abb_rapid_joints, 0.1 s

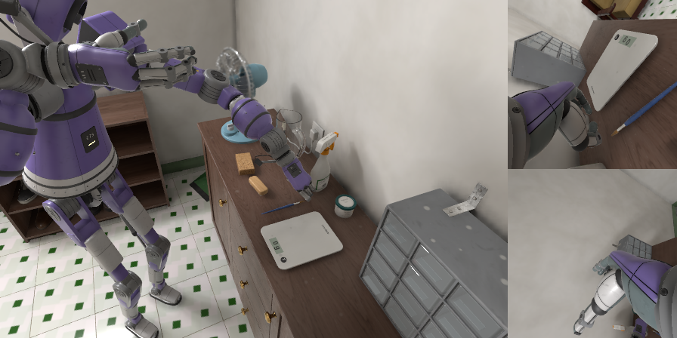R joints 81 49 -23 130 -121 63 -42, 447 -83 659, 30 94 12, 94 -28 -20, 96, tips 15 -12 123, 21 106 124, 4 106 125, -13 107 122. L joints 70 41 -77 62 55 -25 -17, 634 281 61, 32 32 -89, -74 67 -3, 9, tips 18 -30 106, 18 -64 107, 6 -43 74, -10 -40 66. Torso joints 510. Camera 789 -493 820, -31 70 -64, 91 41 0
T_ROB_R: MoveAbsJ [81.2,48.6,-22.7,130.3,-120.8,63.1,-42.3], vmax, fine, tool0;
T_ROB_R: g_MoveTo 96.0;
T_ROB_R: Set_thumb [14.9,-12.0,123.1];
T_ROB_R: Set_index [21.1,105.6,124.2];
T_ROB_R: Set_middle [3.9,106.3,125.3];
T_ROB_R: Set_ring [-12.5,106.7,121.6];
T_ROB_L: MoveAbsJ [70.4,40.5,-77.1,62.1,54.9,-25.2,-16.8], vmax, fine, tool0;
T_ROB_L: g_MoveTo 8.8;
T_ROB_L: Set_thumb [17.9,-29.9,106.4];
T_ROB_L: Set_index [17.8,-64.2,107.3];
T_ROB_L: Set_middle [6.4,-43.3,73.9];
T_ROB_L: Set_ring [-10.0,-40.3,65.7];
Set_torso [510.2];

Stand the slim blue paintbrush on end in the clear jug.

T_ROB_R: MoveAbsJ [81.2,48.6,-22.7,130.3,-120.7,63.0,-42.3], vmax, fine, tool0;
T_ROB_L: MoveAbsJ [70.5,39.2,-78.4,58.0,61.3,-21.8,-23.5], vmax, fine, tool0;
T_ROB_L: g_MoveTo 9.3;
T_ROB_L: Set_thumb [18.1,-29.6,106.4];
T_ROB_L: Set_index [17.7,-64.3,107.4];
T_ROB_L: Set_middle [6.4,-43.3,74.0];
T_ROB_L: Set_ring [-9.9,-40.2,65.8];
